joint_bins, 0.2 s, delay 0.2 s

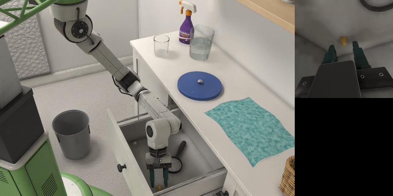R joints 34 32 93 94 -44 -68 -153, 143 -417 36, -41 -20 -89, 45 -89 0, 42. Torso joints 332. Camera -497 -618 1038, 71 28 -64, 37 -93 0

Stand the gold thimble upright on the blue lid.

129 127 127 126 128 129 129 89 128
